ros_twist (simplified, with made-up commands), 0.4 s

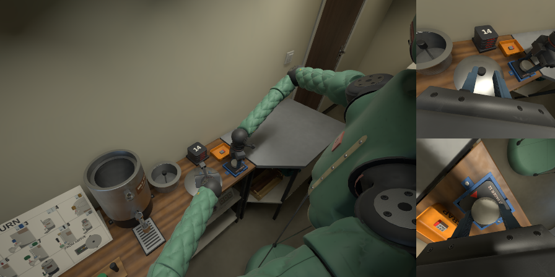R 512 -284 51, -1 0 -100, -66 75 0, 58. L 604 -48 163, 46 -68 -57, -83 -56 0, 34. Camera 324 519 970, 31 -67 -67, -91 -43 0

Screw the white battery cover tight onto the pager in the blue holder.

right_twist: {linear: {x: 0.002, y: -0.001, z: -0.006}, angular: {x: 0.00, y: 0.00, z: 0.00}}
right_gripper: {position: 0.048}
left_twist: {linear: {x: 0.000, y: -0.001, z: 0.000}, angular: {x: 0.00, y: 0.00, z: 0.00}}
left_gripper: {position: 0.034}
